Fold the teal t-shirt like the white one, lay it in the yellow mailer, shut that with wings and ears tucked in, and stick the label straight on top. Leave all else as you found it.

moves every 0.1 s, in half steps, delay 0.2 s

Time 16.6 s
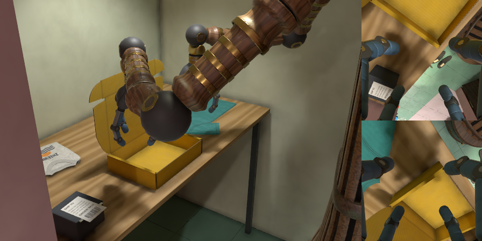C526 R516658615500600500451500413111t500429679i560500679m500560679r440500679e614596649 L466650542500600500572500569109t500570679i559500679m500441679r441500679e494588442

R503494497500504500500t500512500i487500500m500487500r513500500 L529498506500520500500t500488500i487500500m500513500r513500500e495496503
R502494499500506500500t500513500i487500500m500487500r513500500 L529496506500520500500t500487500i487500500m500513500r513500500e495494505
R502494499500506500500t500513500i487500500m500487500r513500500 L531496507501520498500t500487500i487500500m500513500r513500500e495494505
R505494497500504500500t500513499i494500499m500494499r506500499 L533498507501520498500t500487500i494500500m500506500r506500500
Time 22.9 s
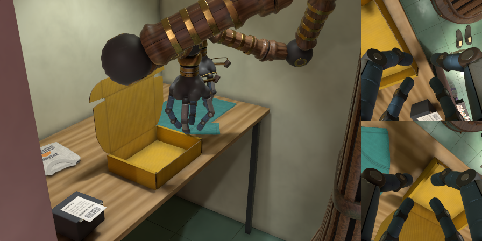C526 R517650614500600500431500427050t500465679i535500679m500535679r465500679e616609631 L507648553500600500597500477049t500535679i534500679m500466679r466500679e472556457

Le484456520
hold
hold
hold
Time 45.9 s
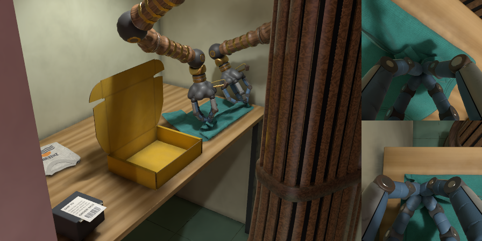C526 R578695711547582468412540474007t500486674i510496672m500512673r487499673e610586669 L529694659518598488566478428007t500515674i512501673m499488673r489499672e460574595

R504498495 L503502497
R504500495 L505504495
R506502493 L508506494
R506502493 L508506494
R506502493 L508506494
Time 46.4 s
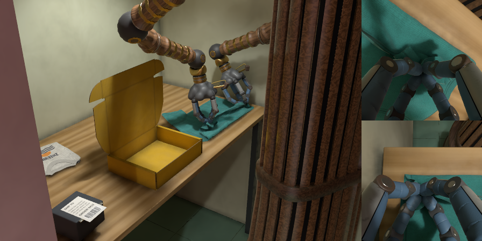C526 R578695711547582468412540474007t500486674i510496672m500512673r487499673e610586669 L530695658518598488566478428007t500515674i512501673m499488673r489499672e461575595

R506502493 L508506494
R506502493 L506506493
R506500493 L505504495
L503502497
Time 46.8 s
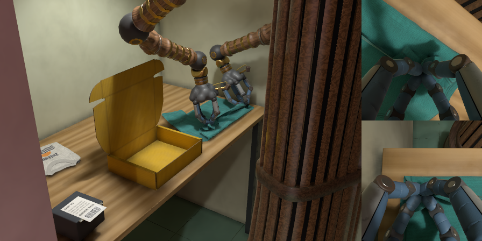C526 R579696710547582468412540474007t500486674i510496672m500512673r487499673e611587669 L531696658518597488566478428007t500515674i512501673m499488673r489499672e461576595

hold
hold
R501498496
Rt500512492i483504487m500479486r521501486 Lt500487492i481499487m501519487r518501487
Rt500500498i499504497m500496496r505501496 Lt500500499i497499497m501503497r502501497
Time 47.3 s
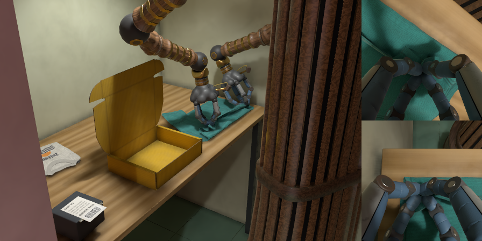C526 R579697710547582468412540474007t500486674i510496672m500512673r487499673e612587669 L532697657518598488566478428007t500515674i512501673m499488673r489499672e462576595

Rt500485504i518504505m500515504r486501504 Lt500514503i516499504m501484504r483501504
Rt500480505i525504507m500522506r479501506 Lt500520505i523499506m501477506r476501506
Rt500481506i527503508m499524507r476501507 Lt500519505i524499507m501476507r475500508
Rt500491502i514501504m500514503r486500503 Lt500509503i513500504m501487504r487500504
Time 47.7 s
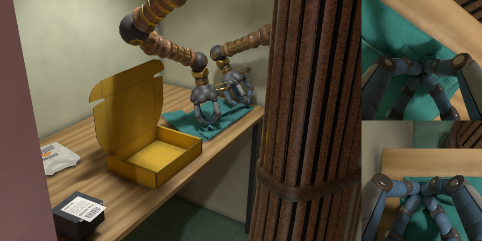C526 R579697710547582468412540474029t500474677i522500675m500522676r478500676e611587669 L532697657518598488566478428029t500526676i522500675m499478675r478500675e462576595

Ri504500501r495500501
hold
Rm500503501 Lm500501500
Rr498500501
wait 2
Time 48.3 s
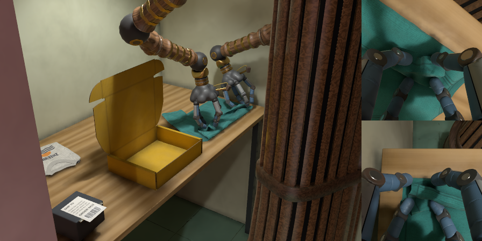C526 R579697710547582468412540474050t500465679i535500679m500535678r466500679e611587669 L532697657518598488566478428050t500535680i535500679m500465679r465500679e462576595

R499490498501500502500m500502502 L501490498502504501500
R496480501504500507500 L501480498502508501500
R496474501508500510500m500501501 L500472500503512503500
R495470503508500510500m500499499r500500499 L500468500503512503500e493476517
R493468504507500512500m500498499r501500500 L499466502503514503500
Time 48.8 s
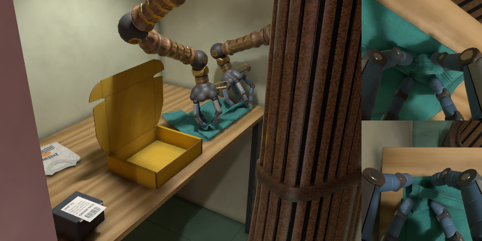C526 R578694711543585471410537475052t500465679i535500679m500537680r465500679e619589669 L532693657517598488562480424050t500535680i535500679m500466679r465500679e460574595

R488468505508500515500 L497466503505516504500
R486468505510500515500 L498464506505516505500
R484466504510502515500 L498462508505516505500
R482466505510502515500e533500501 L497460510505518505500
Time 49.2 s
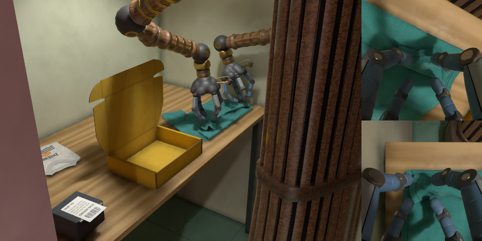C526 R575687712534591477407529477050t500465679i535500679m500535679r465500679e631591668 L531686659513599490554485417050t500535680i535500679m500466679r465500679e458568598

R482466505510500515500 L497460510505518504500
R481464503510500515500 L496462513505518504500e498468522
R479466502510500517500 L496462515505518505500
R478468504510500517500 L495462517505518505500
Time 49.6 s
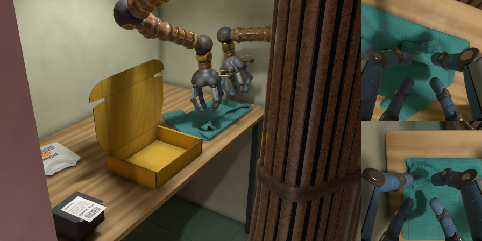C526 R570680714523596485404520480050t500465679i535500679m500535679r465500679e639593667 L530678662508599493542490410050t500535680i535500679m500466679r465500679e456562602

R478468504510500515500 L495464517505518504500
R479470502510500515500 L495466519505516504500
R477474500508500515500 L497468518505514505500
R479476500509500513500 L497470518505514505500
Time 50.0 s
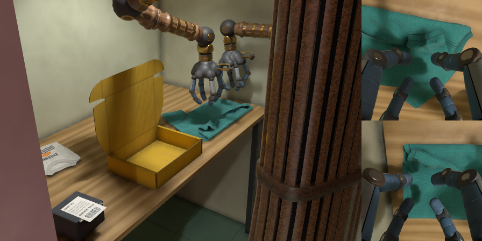C526 R565673716511599492402510481050t500465679i535500679m500535679r465500679e645595664 L529670666504600496530495405050t500535680i535500679m500466679r465500679e456556605

R481478501509500511500 L495474517505514504500e503476518
R483480502508500510500 L496478515503512503500
R485484500506500510500 L496480513503508503500
R490490499 L498488506502504501500
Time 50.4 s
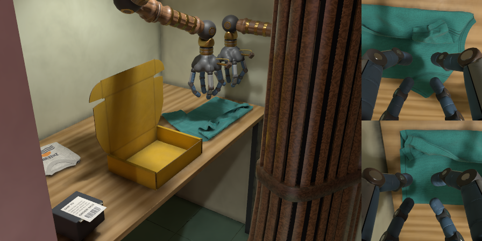C526 R561669717504600498402503482050t500465679i535500679m500535679r465500679e647596663 L528665670501600499521499402050t500535680i535500679m500466679r465500679e456552608

hold
L499500498
hold
hold
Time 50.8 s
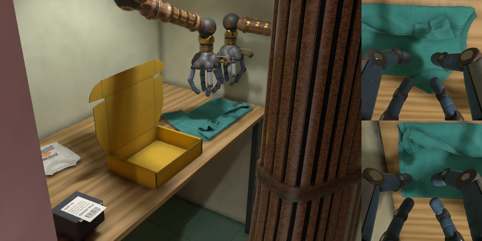C526 R559668717500600500402500482050t500465679i535500679m500535679r465500679e648597662 L528663672500600500519500402050t500535680i535500679m500466679r465500679e456549609

hold
hold
R499500498
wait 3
R501498498500506500500 L499498498500508500500
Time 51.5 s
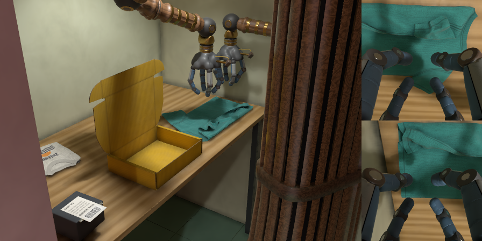C526 R559668717500600500402500482050t500465679i535500679m500535679r465500679e648597662 L528663672500600500519500402050t500535680i535500679m500466679r465500679e456550609

R500500500500512500500 L497500497500516500500
R498500499500514500500 L496500499500522500500
R498500499500516500500 L496500499500524500500
R498500501502518501500 L496500499502524501500e504488509
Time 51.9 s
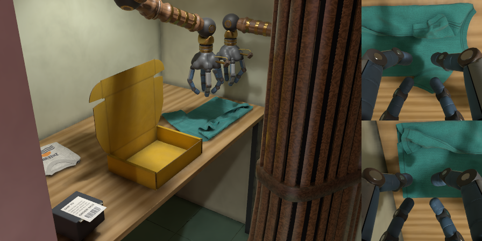C526 R559669718500600499401500489050t500465679i535500679m500535679r465500679e647598661 L527663672500600499508499400050t500535680i535500679m500466679r465500679e456549609

R498500501502520501500 L496500499502526501500
R498500501500520500500 L494500498500528500500
R498500501500520500500 L495502496500530500500
R498500501500522500500 L494502498500532500500
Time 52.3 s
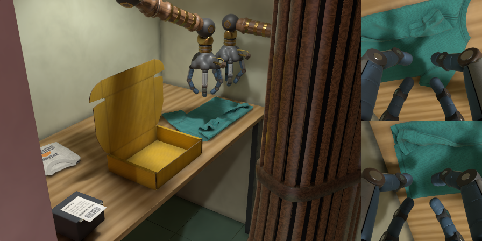C526 R558669718500600500400500503050t500465679i535500679m500535679r465500679e645599660 L526664672500600500488500401050t500535680i535500679m500466679r465500679e456546610

R496502501500524500500 L494500498500532500500
R495502503500526500500e486496506 L494500498500534500500e502488507
R497500503501526498500 L494502498500534500500
R497500503502526499500 L492502498500536500500
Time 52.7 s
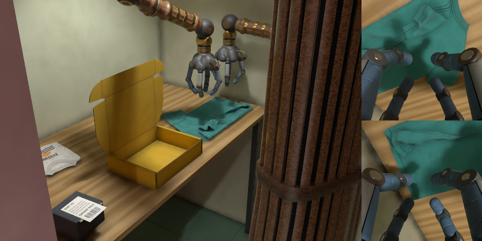C526 R557670719500600499402500522050t500465679i535500679m500535679r465500679e643599660 L525664672500600500464500407050t500535680i535500679m500466679r465500679e456544611

R496502501502526501500 L492500498500538500500
R497500503500526500500 L492500498500538500500e506488510
R497500503500528500500 L494502498500538500500e506488510
R497502503502528501500 L494502498500538500500
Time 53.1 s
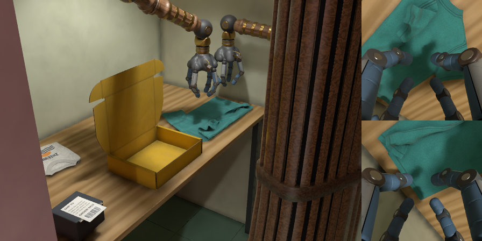C526 R556670720500600500408500538050t500465679i535500679m500535679r465500679e642600659 L524665672500600500442500419050t500535680i535500679m500466679r465500679e456543612

R496502501502528501500 L494502498500538500500
R497500503500528500500 L492500500500538500500
R497500503500528500500 L492500498500538500500e504490507
R497500503500528500500 L492502498502538501500e504488507
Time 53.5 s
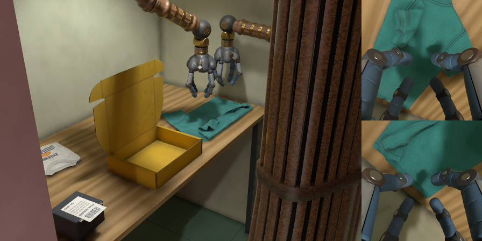C526 R556671722500600500418500557050t500465679i535500679m500535679r465500679e639601658 L522666673500600499421500439050t500535680i535500679m500466679r465500679e456540613

R496502501500528500500 L494502498502538501500e503492505
R497502503502528501500 L494502498500538500500
R497500503502526501500 L494502498500538500500
R497500503500526500500 L492500498500536500500
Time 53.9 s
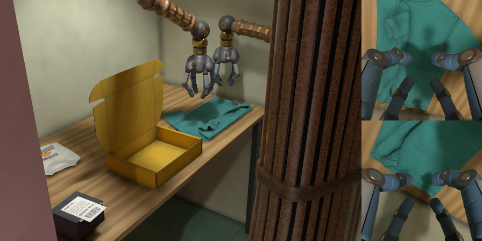C526 R555672723500600500434500575050t500465679i535500679m500535679r465500679e636602657 L521667673500600500405500468050t500535680i535500679m500466679r465500679e457538614

R497502503500526500500 L492500498500536500500e506492508
R498502501500524500500 L492502498500534500500
R498500501502524501500 L496502499500532500500
R496500501502524501500 L496500499500532500500
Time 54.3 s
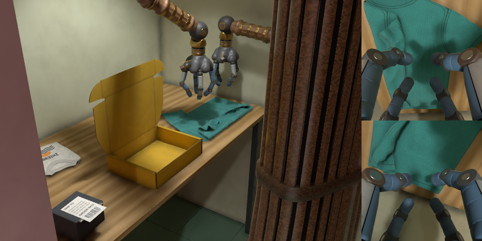C526 R554672724500600499450501587050t500465679i535500679m500535679r465500679e634602656 L519667673500600500400500495050t500535680i535500679m500466679r465500679e457536615

R498500501500522500500 L494500498500530500500
R498500501501520498500 L494500498500528500500
R498500501500518500500 L497502497500528500500e505496505
R498500501500518500500 L497502497500526500500
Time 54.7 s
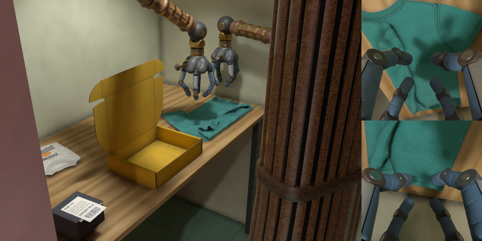C526 R553673725500600500466501594050t500465679i535500679m500535679r465500679e632602656 L518668673500600500402500518050t500535680i535500679m500466679r465500679e457535615

R499500502502518501500e493492509 L496500499502522501500
R500500500502514501500 L496498499502520501500
R500498500500512500500 L497498497500518500500
R499500498500508500500
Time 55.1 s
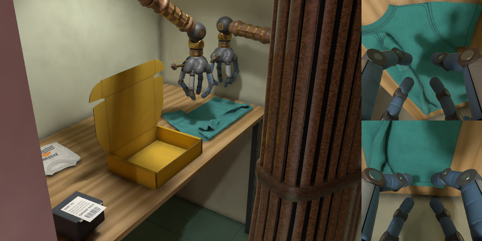C526 R553673726500600500478500598050t500465679i535500679m500535679r465500679e631602656 L517668673500600500407500536050t500535680i535500679m500466679r465500679e457534616

R501498498 L499500498500502500500
L501500498
L501498498
hold
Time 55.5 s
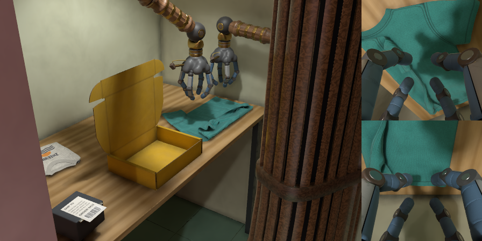C526 R553673726500600500482500598050t500465679i535500679m500535679r465500679e631602656 L517668673500600500408500540050t500535680i535500679m500466679r465500679e457534616

R501498498
R498500499i499500500m500499500r502500500 L496500501
R495504505t500506498i490500496m500490496r510500496 L487502509
R492508508t500502500i498500500m500497500r503500500 L479504515
R490510512t500504498i493500497m500493497r507500497 L474506520
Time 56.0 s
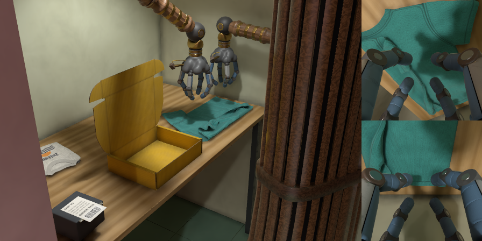C526 R552674727500600500482500598047t500466678i533500678m500533678r468500679e630601657 L515668674500600500408500540050t500535680i535500679m500466679r465500679e457534615

R490514512t500511495i485500493m500485493r516500493 L469508521e504508501
R490514514t500501500i499500500m500498500r502500500 L469510521
R488516513t500504499i494500498m500494498r506500498 L469512523
R489518511t500493504i510500505m500511505r488500505 L468516524
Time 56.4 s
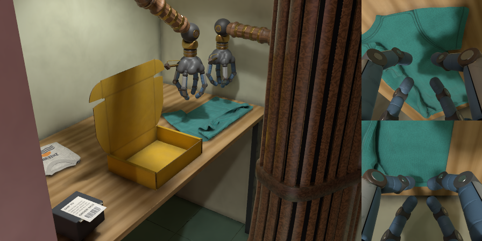C526 R550677730500600500482500598026t500475675i521500674m500521674r480500674e627599659 L509671679500600500408500540050t500535680i535500679m500466679r465500679e457535615

R489520511 L468520524
R490520512 L468522524
R492522512 L469524523e515528504
R493524511 L469524521e515526504
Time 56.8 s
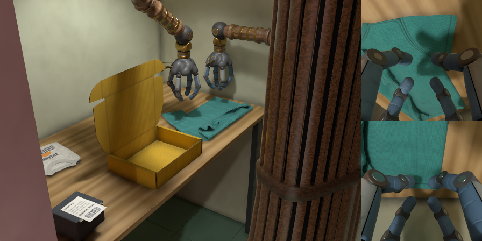C526 R547682733500600500482500598042t500468679i530500678m500530678r470500678e623596662 L502675685500600499408501540050t500535680i535500679m500466679r465500679e459540615

R493524511 L472528519e519530505
R493524509 L474532520
R496524507 L474534520
R496524507 L477536516
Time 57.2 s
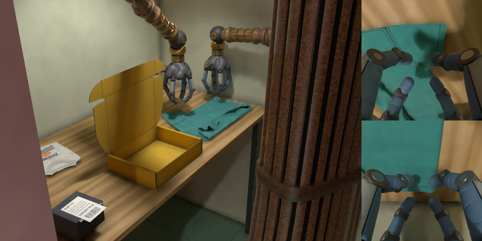C526 R545688736500600500482500598044t500468679i531500678m500531678r469500679e618594664 L495682691500600499408501540050t500535680i535500679m500466679r465500679e462546615

R496524505 L482536512
R499524502 L490536508
R502522499 L495536503
R501518498 L498534499e530532504
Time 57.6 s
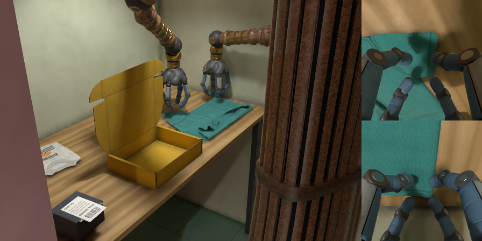C526 R545694738500600500482500598044t500468679i531500678m500531678r469500679e613591665 L491690694500600499408501540050t500535680i535500679m500466679r465500679e467554616

R501516498 L499530498e529528506
R502516499 L498526499e528526504
R501510496 L501520498
R501502496
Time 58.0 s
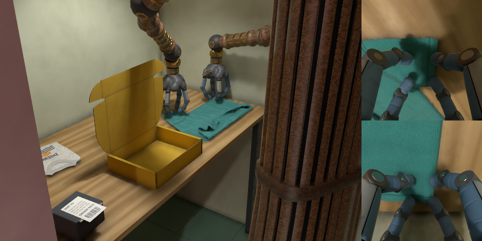C526 R545699738500600500482500598044t500468679i531500678m500531678r469500679e610590665 L491697694500600500408500540050t500535680i535500679m500466679r465500679e471559616

hold
hold
hold
hold
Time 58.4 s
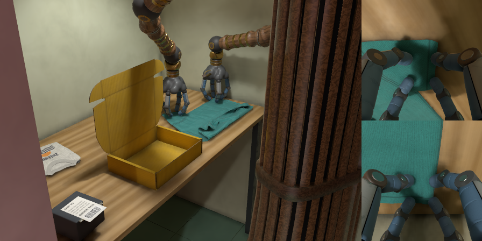C526 R544699738500600500482500598044t500468679i531500678m500531678r469500679e610590665 L491699694500600500408500540050t500535680i535500679m500466679r465500679e472560616

hold
R503496497 L502496499
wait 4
R501500496 L501502498
R501504496 L501504498
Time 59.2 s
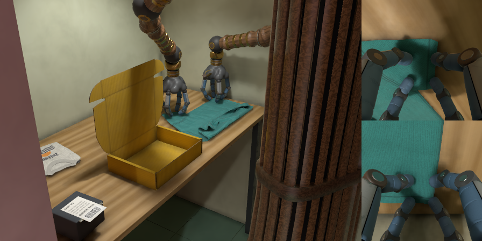C526 R545699738500600500482500598044t500468679i531500678m500531678r469500679e610590665 L491699694500600500408500540050t500535680i535500679m500466679r465500679e472560616

R503504497 L501504496
R503504497 L501504496
R501504496 L503504497
R501504496 L502504499
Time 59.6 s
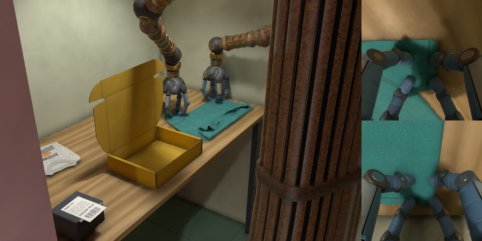C526 R545700738500600500482500598044t500468679i531500678m500531678r469500679e609590665 L491700694500600500408500540050t500535680i535500679m500466679r465500679e473561616

L501504498
L501506496t500500499i499500500
hold
R503506497i501500500 L503504497i499500499
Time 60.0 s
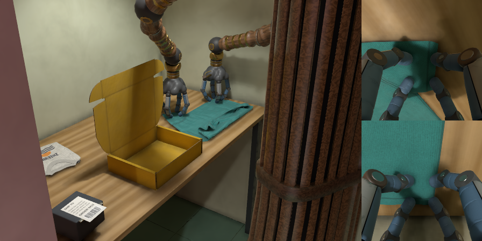C526 R545701738500600500482500598044t500468679i531500678m500531678r469500679e608589665 L491700694500600500408500540049t500535679i535500679m500466679r465500679e474562616

Ri501500501r499500501 Lm500499500
hold
R501504496i502500501r498500501 L501502498
Li501500500m499499500
Rt500500501m500501501 Lt500500501m499499500r499499501
hold
Li500501501m499499500
Ri502500501
Rt500503499i497500499m500496499r503500499 Lt500499500r501500500
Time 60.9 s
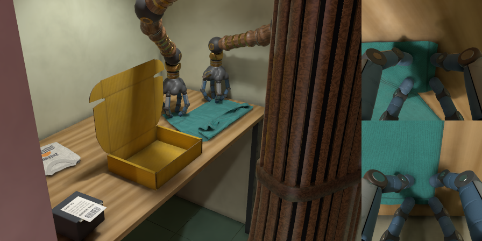C526 R544700738500600500481500598043t500469679i532500679m500532679r468500679e608589665 L491700695500600500408500540049t500534679i535500679m500465678r466500679e474562616

Rt500508496i489500495m500488495r511500495 Lt500492497i489500495m500512496r512500495
Rt500513494i482500491m500482491r518500491 L503504497t500484493i478500489m500522490r523500489
Rt500511495i484500492m500484492r516500492 Lt500482491i474500486m500527487r526500486
Rt500506498i491500496m500491496r509500496 Lt500489495i485500492m500516492r516500492
R504498495t500501501i499500501m500499501r501500501 L501498498t500499500i499500501m500502500r501500501
R504500495t500497503i504500504m500504504r496500504 Lt500504504i507500506m500495504r495499505
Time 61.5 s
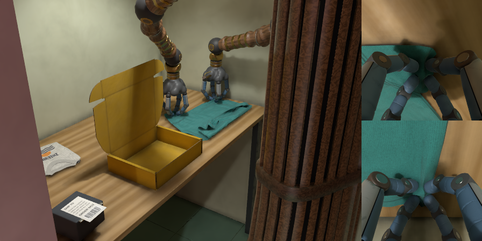C526 R544702738500600500482500598014t500481674i515500671m500515671r485500671e608589665 L491702695500600500408500540013t500518671i513500668m500485670r487501669e474563616

R504502495i506500504m500506504r494500504 L501502496t500506504i509500506m500493505r493499505
Rt500496503i506500504m500506504r494500504 L501504496t500505504i508500505m500493505r493499505
Rt500495503i505500503m500505503r495500503 L501506498t500505503i506500504m500494504r494500504
Ri504500503m500505503r496500503 Li506500503m500494503r494500503
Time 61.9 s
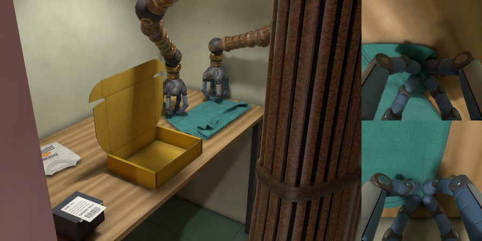C526 R544702738500600500482500598016t500482674i518500674m500518674r482500674e608589665 L491702694500600500408500540020t500520674i520500674m500481674r482500673e474563616

R503506497t500495503i503500502r496500502 L501506496t500506503r494500503
R503506497i503500502r496500502 L501506496i505500503
Rt500494503i504500502m500506503r495500503 Lt500506503i506500503m499494503r494500503
R504504495i504500502 L503504497t500505503i504500503m499496503r496500503
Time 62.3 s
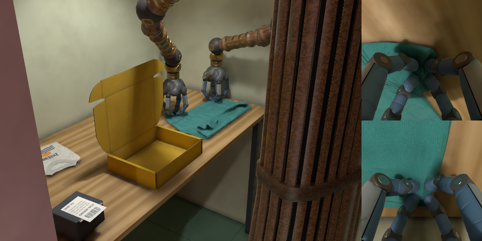C526 R544701738500600500482500598020t500480676i521500677m500520676r479500676e607589665 L491701695500600500408500540024t500522675i522500675m501478675r479500675e475563616

Rt500494504i505500503m500507504r495501504 Lt500500501i497500499m499503499r503500499
R504504495t500494504r495501504 Lt500494498i490500495m499511495r511500495
Rt500494504i504499503m499507504r494501504 Lt500493497i488500494m499512494r512500494
Rt500500501i497499499m499498500r502500500 Lt500488494i482500490m500518490r518500490
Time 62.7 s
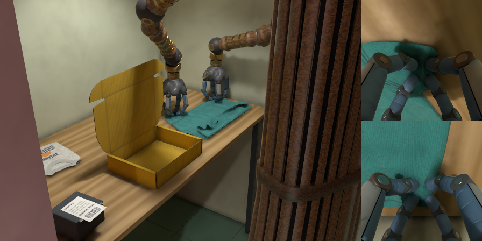C526 R544701738500600500482500598025t500478677i523501678m501522677r478500677e608589665 L491701695500600500408500540024t500522676i522500676m500479676r479500676e475563616

R504504493t500509496i485499493m499486493r513500493 Lt500488494i483500490m500518489r518500489
Rt500515492i477499487m499477487r522500487 Lt500491495i487500492m499515491r515499491
Rt500511494i484500491m500484491r516500491 Lt500493496i490500494m499512493r512499493
Rt500503499i496500498m499495498r505501498 L501502496t500495498i492500496m499510495r509500495
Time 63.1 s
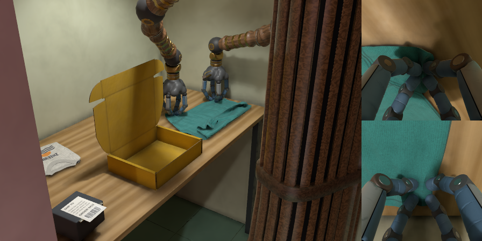C526 R544701738500600500482500598021t500479677i520500677m500520677r480500677e608589665 L491702695500600500408500540010t500515673i512500671m501486672r487501672e475564616

Rt500500501i500500501m499499500r501502500 Lt500497499i495500498m499507497r507500497
R501500496t500498501i502500501m499501501r499502501 Lt500498500i497501499m499505498r505500498
R501502496t500498501i503500502m499503502r498501502 L503504497t500499501i498501500m499504499r504500499
R503504497t500497502i504500503m499504503r497501503 Lt500501501i501501501m499501500r501500500
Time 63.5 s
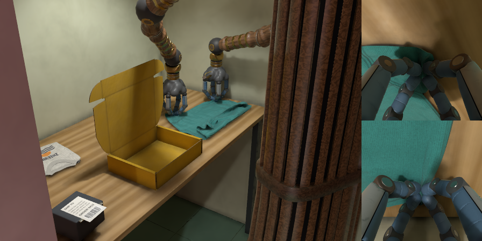C526 R545701738500600500482500598009t500485675i513500674m501513674r487499674e608589665 L491702695500600500408500540010t500515674i513499672m501486673r487500673e475564616

Rt500496503i505500503m499504503r496501503 Lt500502502i503501502m499499501r499500501
Rm500504502r496501502 Lt500503502i505501503m499497502r497500502
Rm500503502 Lt500504503i506501504m499496503r496500503
Rt500499501i499500500m500499500r501500500 L501504496t500501501i500500501m499501500r501500500
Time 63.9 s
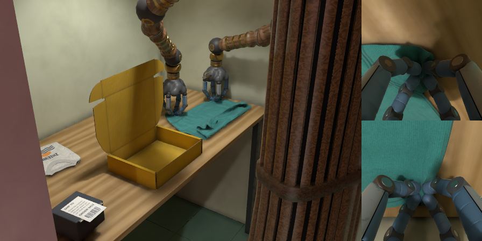C526 R545701738500600500482500598013t500484676i517500676m500516676r484500676e608589665 L491702695500600500408500540012t500516674i515500674m501485674r486500674e475564616

R503504497t500500501i497500499m500497499r503500499 Lt500497499i493500496m499508496r508500496
Rt500505498i490500495m500490495r510500495 Lt500489494i482500489m499518489r518500489
Rt500512493i481500488m500481488r519500488 Lt500484490i475500483m499525482r525500482
R503502497t500518489i473500481m499473481r527500481 Lt500484490m499525482r525500482
Rt500518488i473499480m499473480r527501480
